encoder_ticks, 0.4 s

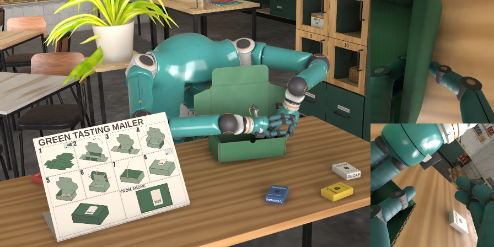R joints 85 42 -58 90 122 -25 -14, 555 132 893, 13 97 -22, 68 7 73, 57, tips 0 -33 144, 12 41 146, -12 41 146. L joints 92 63 -62 101 100 -88 -39, 471 157 805, -23 -18 -96, 9 98 -20, 5, tips 0 2 145, 12 -18 147, -12 -22 145. Torso joints 374. Base. Camera 2121 -964 1608, -86 38 -34, 42 90 -5
3013,2521,1384,3073,3431,1769,1889,57,0,-33,144,12,41,146,-12,41,146,3095,2768,1345,3192,3190,1045,1600,5,0,2,145,12,-18,147,-12,-22,145,374,0,0,2048

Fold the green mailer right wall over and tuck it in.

2997,2511,1385,3056,3421,1764,1858,86,0,-63,143,12,41,146,-12,41,147,3096,2767,1345,3187,3192,1043,1596,0,0,-3,143,12,-9,143,-12,-16,144,373,0,0,2048
